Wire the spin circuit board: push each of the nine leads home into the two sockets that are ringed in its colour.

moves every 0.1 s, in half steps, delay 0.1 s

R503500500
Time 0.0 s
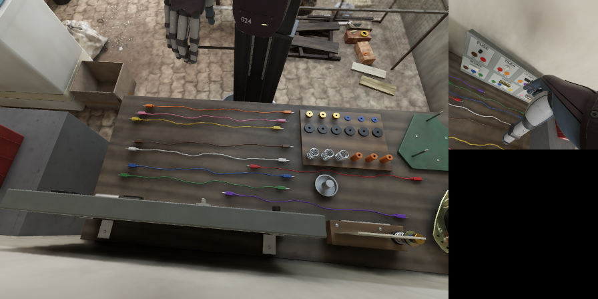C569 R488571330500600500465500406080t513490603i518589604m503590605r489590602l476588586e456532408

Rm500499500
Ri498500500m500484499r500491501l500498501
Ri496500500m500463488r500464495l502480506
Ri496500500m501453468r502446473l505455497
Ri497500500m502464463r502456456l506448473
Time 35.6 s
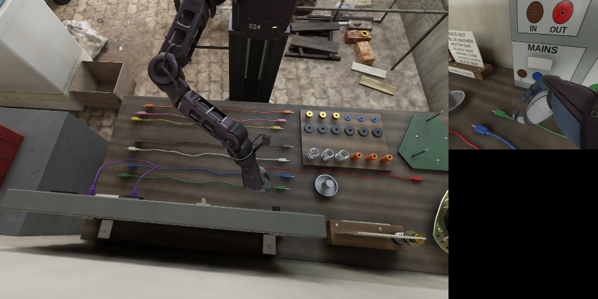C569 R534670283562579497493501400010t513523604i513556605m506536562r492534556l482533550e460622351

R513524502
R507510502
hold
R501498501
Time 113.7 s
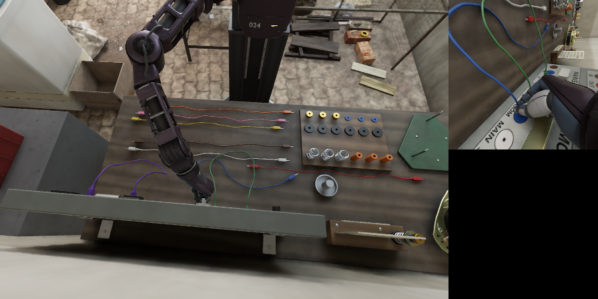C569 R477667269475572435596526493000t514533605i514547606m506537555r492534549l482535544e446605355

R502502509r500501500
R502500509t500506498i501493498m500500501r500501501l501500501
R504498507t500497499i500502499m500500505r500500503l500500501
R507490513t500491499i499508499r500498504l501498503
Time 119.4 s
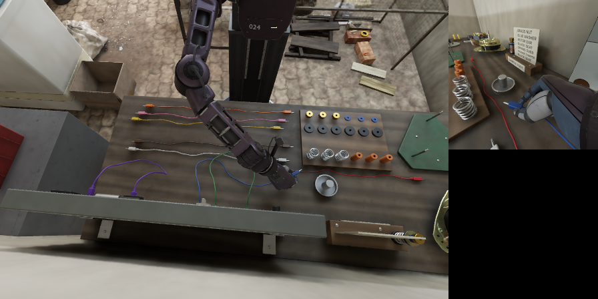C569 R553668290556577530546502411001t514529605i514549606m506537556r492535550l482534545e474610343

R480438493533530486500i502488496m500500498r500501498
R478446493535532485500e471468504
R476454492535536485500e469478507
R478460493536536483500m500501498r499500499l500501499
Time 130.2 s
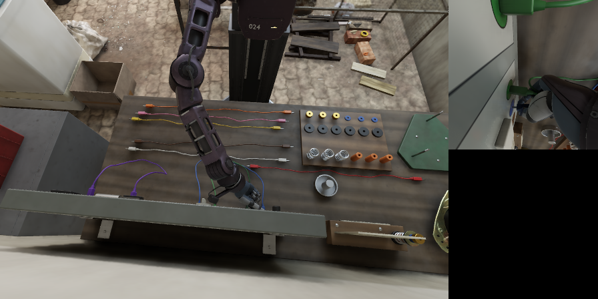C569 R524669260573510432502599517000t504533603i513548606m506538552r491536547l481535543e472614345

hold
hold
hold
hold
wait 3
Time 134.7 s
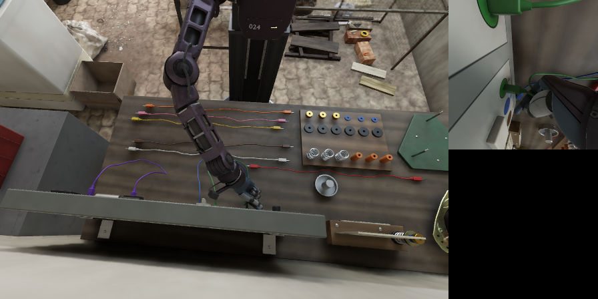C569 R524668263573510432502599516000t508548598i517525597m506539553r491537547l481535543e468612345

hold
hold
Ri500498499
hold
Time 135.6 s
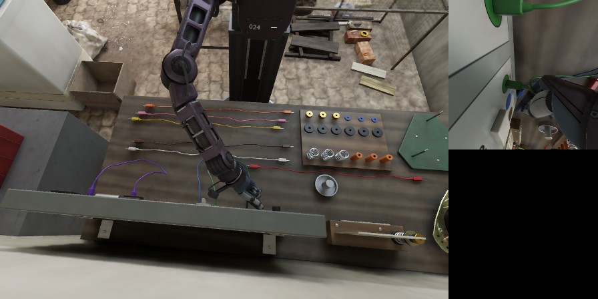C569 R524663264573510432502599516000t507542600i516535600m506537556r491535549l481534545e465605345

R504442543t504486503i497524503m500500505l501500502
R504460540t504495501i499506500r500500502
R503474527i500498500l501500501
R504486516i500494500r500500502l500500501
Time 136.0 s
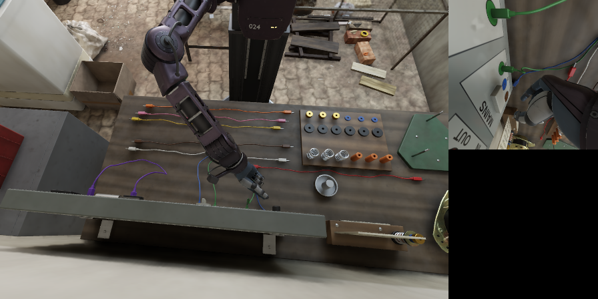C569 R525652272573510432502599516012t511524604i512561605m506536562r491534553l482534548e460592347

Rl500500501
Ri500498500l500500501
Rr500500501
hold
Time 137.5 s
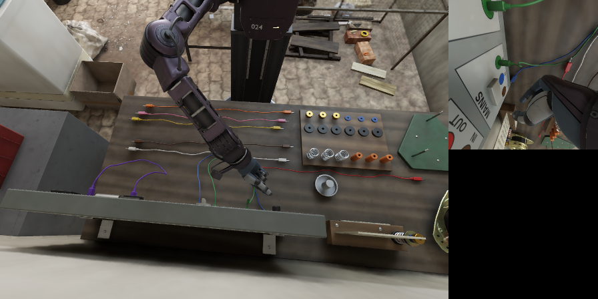C569 R531651272573510432502599516010t512523604i512556606m506537563r491533556l482533549e470591346

B499556500
R503498503 B500561500
B500563500
B499562499
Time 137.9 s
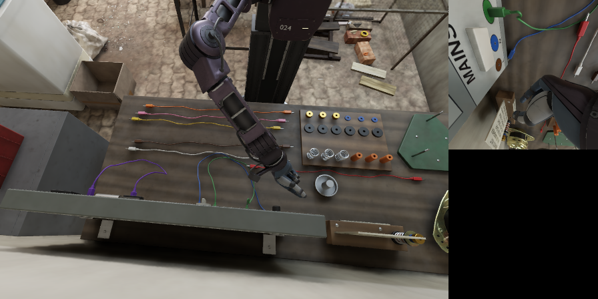C569 R557651271573510432502599516010t512523604i512556606m506537563r491533556l482533549e496591344

B499557500
B500551500
B500541500
B500531500
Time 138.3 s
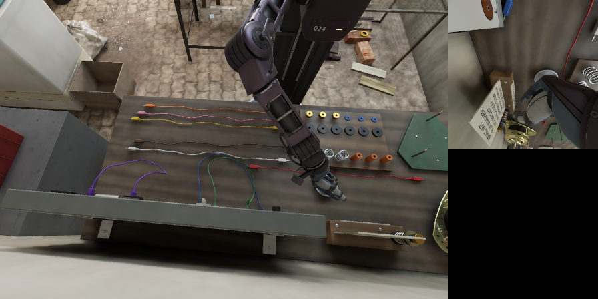C569 R582651269573510432502599516010t512523604i512556606m506537563r491533556l482533549e518591343

B500518500
hold
hold
hold
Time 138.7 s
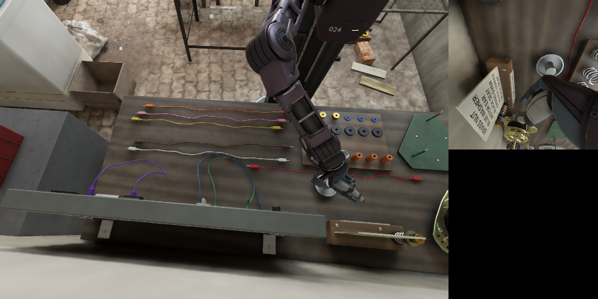C569 R588651268573510432502599516010t512523604i512556606m506537563r491533556l482533549e522591343

hold
hold
hold
hold
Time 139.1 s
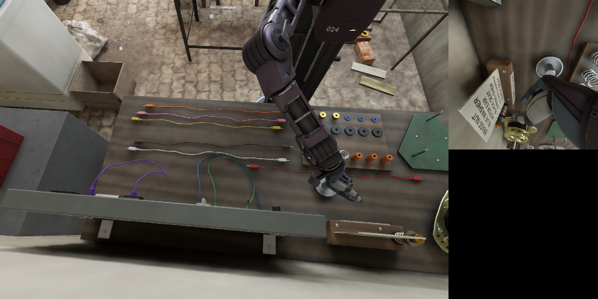C569 R587651268573510432502599516010t512523604i512556606m506537563r491533556l482533549e522591343

hold
R488498505497498506500
R474496507494494511500
R450492511489488521500
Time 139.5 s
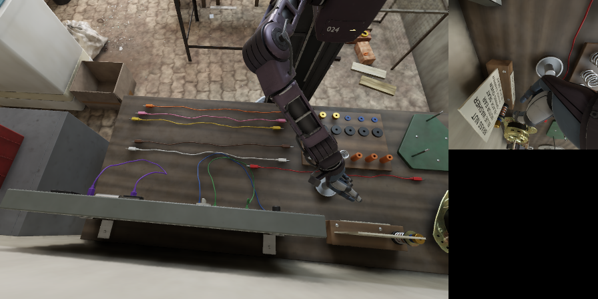C569 R585651269573511433499599515010t512523604i512556606m506537563r491533556l482533549e521590343

R429490514483482532500
R424490515477478537500
R433492515477476540500
R443494512477476543500
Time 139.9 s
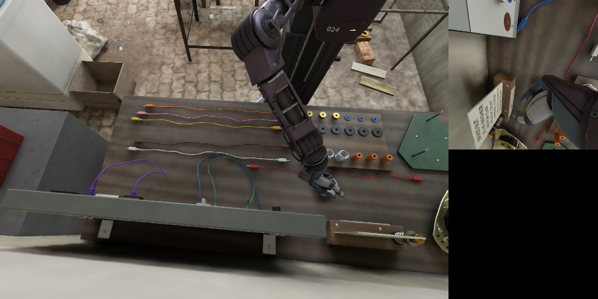C569 R571649272578520441475597500010t512523604i512556606m506537563r491533556l482533549e514583348

R450498511477476543500
R454500509475476544500e510458508
R457504509475476544500e500474508
R460504510477476543500e484494512
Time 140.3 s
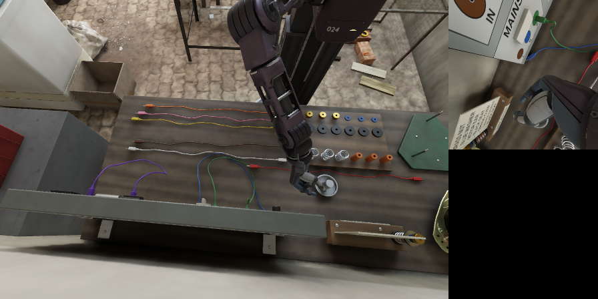C569 R560650274579536451448582476010t512523604i512556606m506537563r491533556l482533549e514575350

R461508508477476543500e467516517
R464508508475476544500e454534521
R463508507474476543500e451540523
R463510507474476543500e452546525
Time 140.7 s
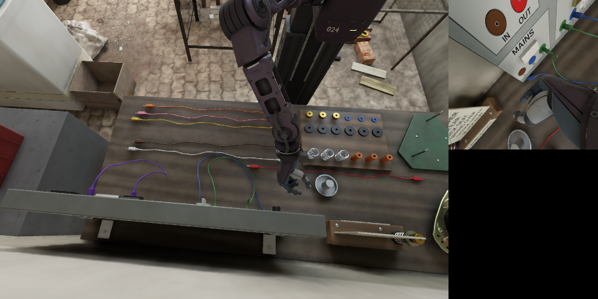C569 R551652276573552457432557453010t512523604i512556606m506537563r491533556l482533549e505581355

R464514508474476543500e456552524
R463516510475476544500e458552528
R461520511477476543500e460554531
R457526509476474541500e465558530
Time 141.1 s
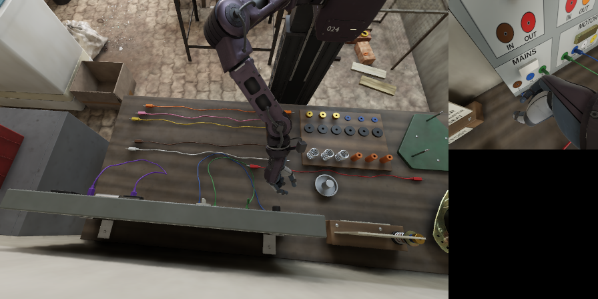C569 R542656277562567458429524433010t512523604i512556606m506537563r491533556l482533549e496592360

R454532506476474541500
R452544498476478541500
R455556487477480537500e489574518
R473556476483484529500e504568502
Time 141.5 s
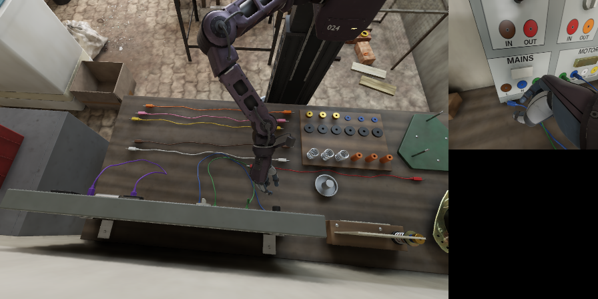C569 R531665277547576455440491420010t512523604i512556606m506537563r491533556l482533549e492604365

R491548470489488521500e519550485
R505532473494494511500e521530484
R506518483e515520489
R503508494e509508492
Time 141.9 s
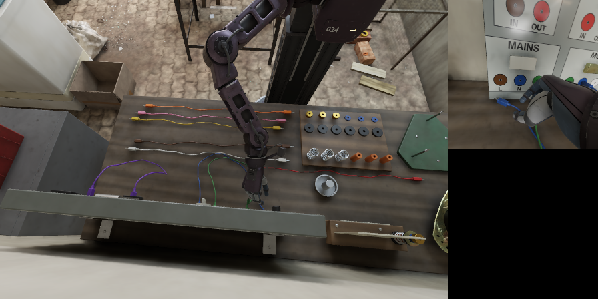C569 R529674271541579454448478417010t512523604i512556606m506537563r491533556l482533549e496612362

hold
R501498501
hold
hold
hold
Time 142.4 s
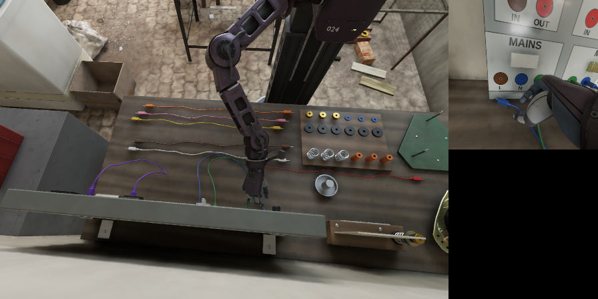C569 R529675271541578453448478417010t512523604i512556606m506537563r491533556l482533549e497612361

hold
hold
R500498500
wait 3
R507498493
R515496484499500499500
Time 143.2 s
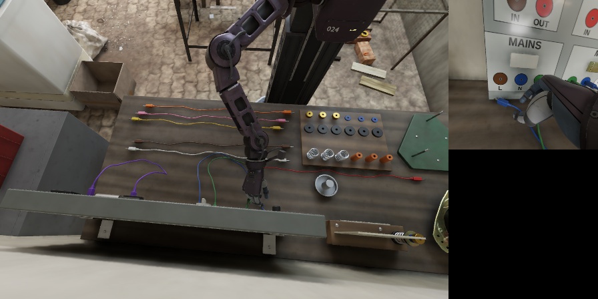C569 R528675270541578453448478417010t512523604i512556606m506537563r491533556l482533549e497612361

R527496470
R533498462499502499500
R527512467499502499500
R516528479497500500500
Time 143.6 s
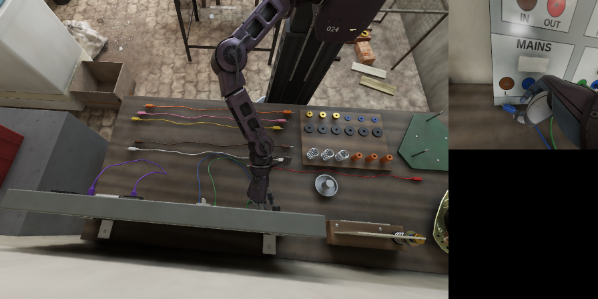C569 R534675263542577452447478418010t512523604i512556606m506537563r491533555l482533549e503614356

R509530492497500500500l501499501
R504526499t500505500i501494500
R503518500
R501512501i501493500
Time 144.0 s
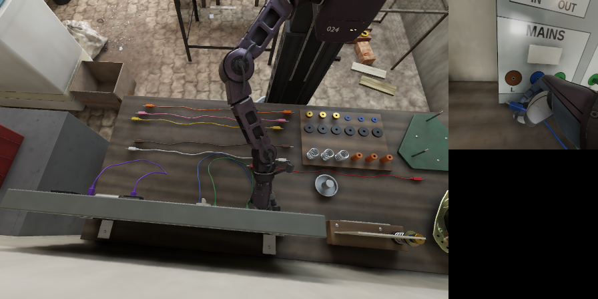C569 R535681261542577451447477418006t514526604i513553606m506537563r491533556l482533550e506620355

Rt498503500i500493500
Rt497499500i500496499
Rt498503499i502492497m500500499r500501499l500500499
Rt498506498i502490496m500500497r500500497l500500498
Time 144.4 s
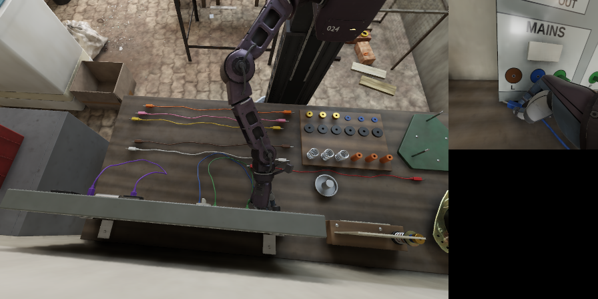C569 R535681262542576451447477418001t515529604i513550606m506537563r491533556l482533550e506620355

R503502500l501500498
R501496501t497508498i501490497m500500497l501500498
R501484504m500500497r500500498l501500498
R502470509t498506498i501492497r500500498l500500498
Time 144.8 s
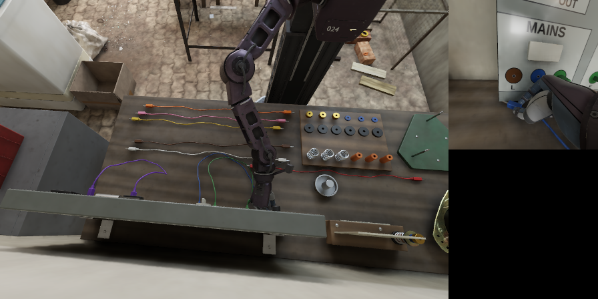C569 R535681262542577451447477418001t514529604i513548606m506537559r492533553l483533548e506619355

R503462519t500505499i501495499m500500497r500500498l500500498
R505462526t501505499i500496499r500501498l500501499
R503472521
R502480514
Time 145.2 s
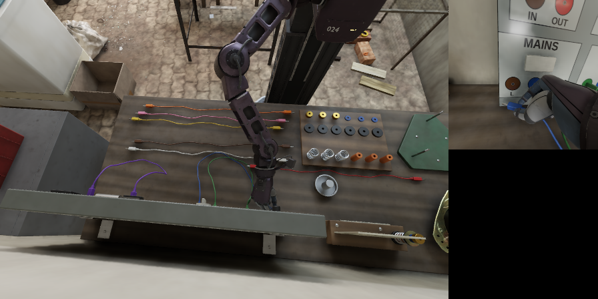C569 R535674265542577451447477419002t513528605i513549606m506537556r492534551l482533546e501614358

hold
Rt502505498m500500501r500501500
hold
R503498503
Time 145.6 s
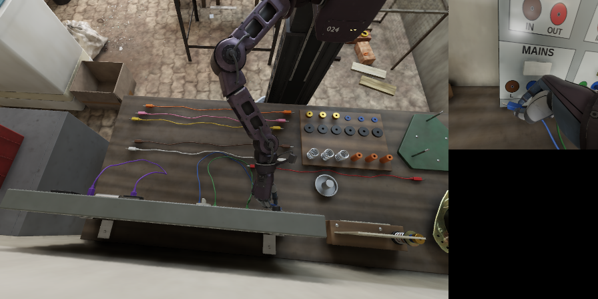C569 R535672266542577451447477418001t514528604i513549606m506537556r492534550l482534546e500613358

hold
hold
R502498511501502499500
R505498523507506496500
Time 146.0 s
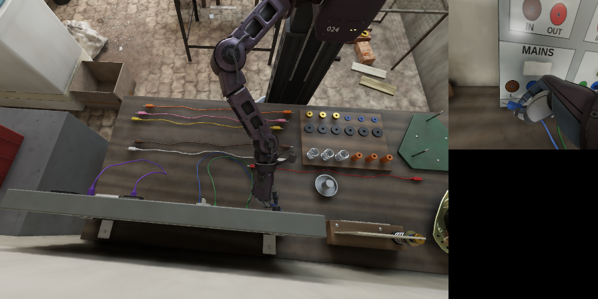C569 R535672267542577451447477418001t514528604i513549606m506537557r492535550l482534546e500613359

R506502524515518492500
R507508523523526490500
R508514515526526490500
R508518506522524491500
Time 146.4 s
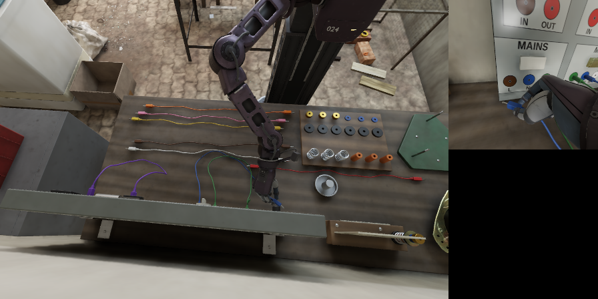C569 R536674272540580455435491425001t514528604i513549606m506537557r492535550l482534546e501610357

R504520502513516493500
R503518500506508497500
hold
R503502503
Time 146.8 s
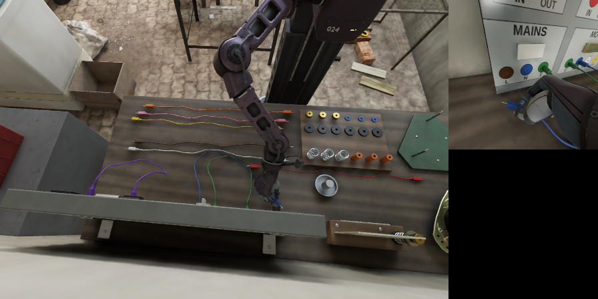C569 R537678272539582458427500431001t515528604i513549606m506537557r492535550l482534546e503611355

hold
hold
R501504501
R501512501
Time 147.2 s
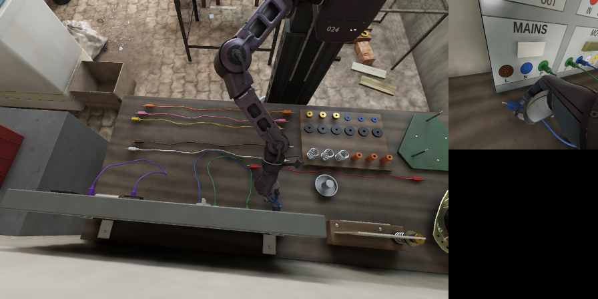C569 R537678272539582458427500431001t515528604i513549606m506537557r492535550l482534546e503611355

R501512501
R501508501500500500500t500503500i500497499
Rt500501500i500499500
R501498501t500499500i500501500
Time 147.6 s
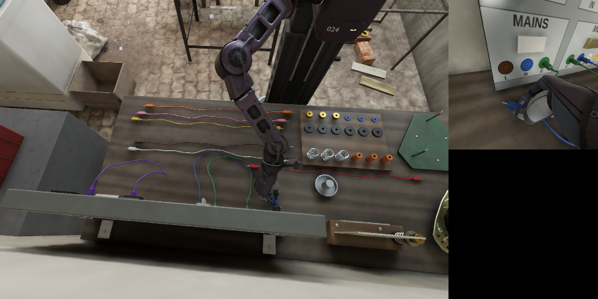C569 R537681272539582459427500431002t514528604i513549606m506537557r492535550l482534546e504613355

R501492501t500497500i500503500
R501486501t500495500i499505500
R501476501t499494500i499507499m500500502r500500502l500500501e496478498
R501466501t499498500i500505499l500500502
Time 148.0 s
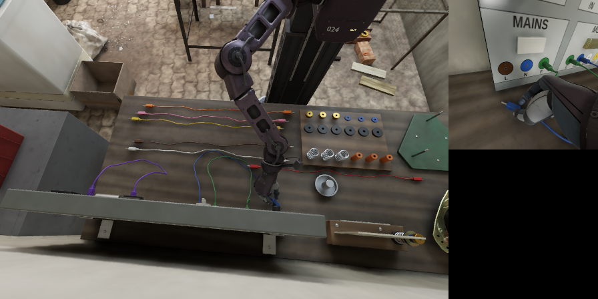C569 R537679272539582459427500431007t514524604i513553606m506537557r492535550l482534546e503610355

R503468503t499500500i500502499l500500502
R504478502t499501500m499500502r500500502l500500502
R501488501
Rm500500502r500500502l500500501
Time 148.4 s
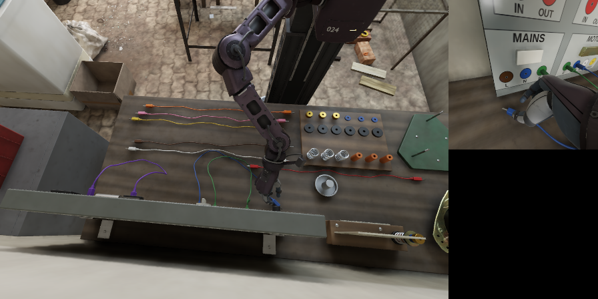C569 R537673272539582458427500431010t513523604i513556605m505537559r492535553l482534548e502607355

R501498501m500500502l500500501
hold
R503500500m500500502r500499501
R506514500499500499500m500500501
R506528500496498496500
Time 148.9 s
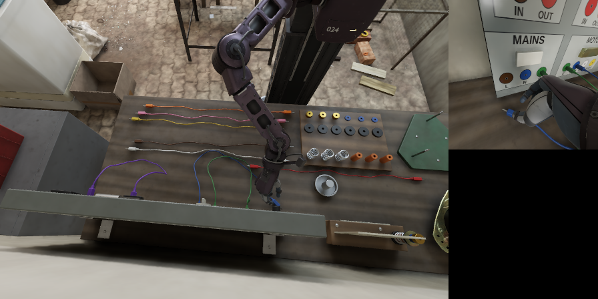C569 R537674272539582458427500431010t513523604i513556605m505536562r492534555l482534549e502608355

R504534499495496494500l501499501
R504536499495496494500t500505500i500496500
R503528500
R504516502t500505500i500496500
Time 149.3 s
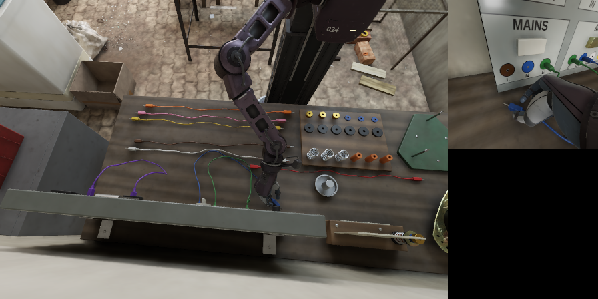C569 R538681271544579457429501430007t513525605i513554605m505536562r492534555l482533550e503615356

R503508503t499505500i500496500
Ri500496500
Rt499505500i501495500
Rt499505500i501494500
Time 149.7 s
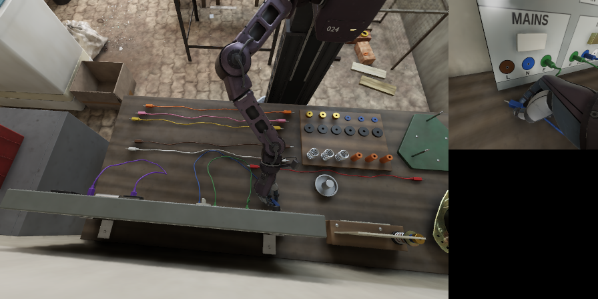C569 R537681271543579456429500430002t514529605i513552606m505536562r492534555l483533550e503615356

R504500502t499502499i500497499
R504492502t499507497i501493497m500500499r500500499l500500499
R503474500t500510496i501489496m500500497r500500497l500500498e494476500
R501456501t501507498i501493498e492466500
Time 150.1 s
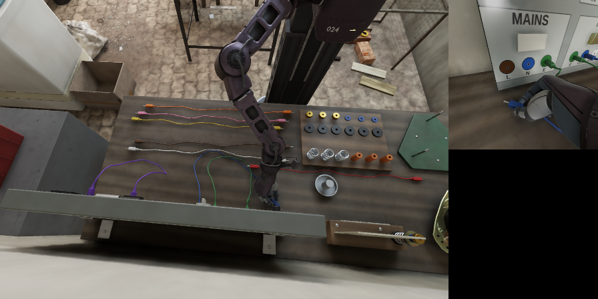C569 R538681271544579457429501430001t513530605i513551605m505537562r492534555l482533550e503613356

R503456503t501505499i501495499m500500497l500500498
R501468501m500500497r500500498l500500498
R501482501r500501498
Rl500501499
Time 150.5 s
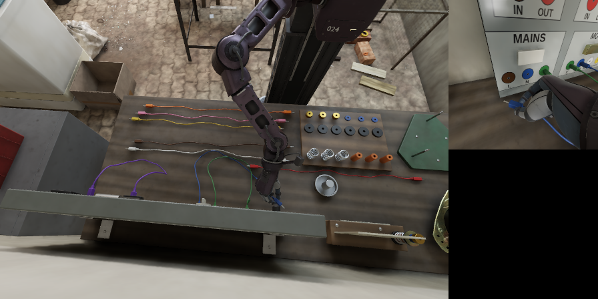C569 R538673271544579457429501430001t513530605i514551606m505537558r492534552l482533547e501608356

hold
hold
R503488500t501509497i501491497m500500499l500501499
R501476501500504500500t501510497i501490497m500500498r499501498l500501498
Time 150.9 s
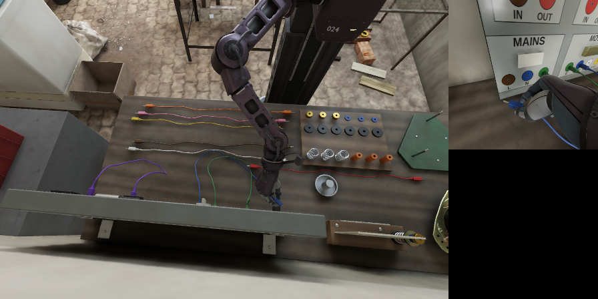C569 R538672271544579457429501430001t513530605i514551606m505537557r492535551l482534546e501608356

R497462506503516492500t501511496i501489496
R491458511506528483500m500500498r500500498
R484474518509538478500m500500498r500501498l500501498e491480505
R479494522512542475500
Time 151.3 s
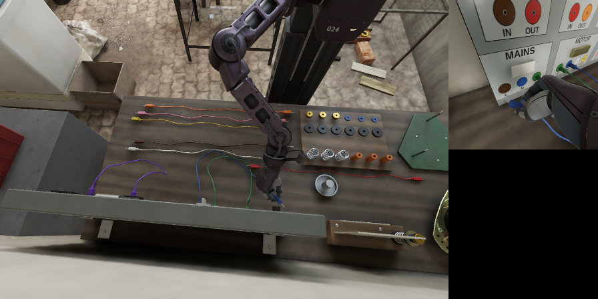C569 R535665273543576452418512444000t513531605i513550605m505537555r492535548l482535544e499604358

R478506523512542475500
R478508520512542475500t502511497m500501499
R479508519514542477500
R480506513514544477500
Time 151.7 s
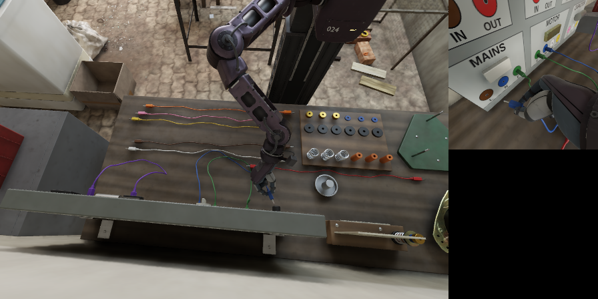C569 R530666277541573446409532475001t514531605i513550605m506538553r491536547l482536543e498605359

R483504496511542476500
R487504477509538478500e522502480
R490502463508528485500t501512496r500500499e532500470
R496500460505520490500t501511496
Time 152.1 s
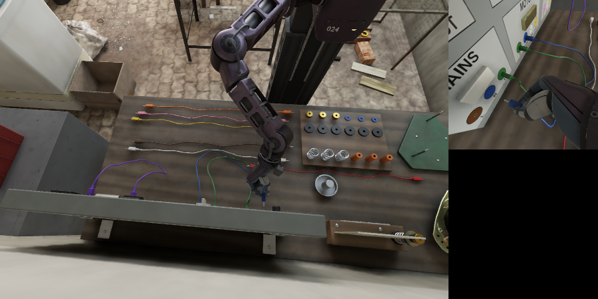C569 R526668273537571440412547502001t514531605i513550605m506538553r491536547l482536543e502606355

R499498469503510494500t501513495i502488496
R500498479t501515494i502486495
Rt501511497i502490497m500500499
R501498499
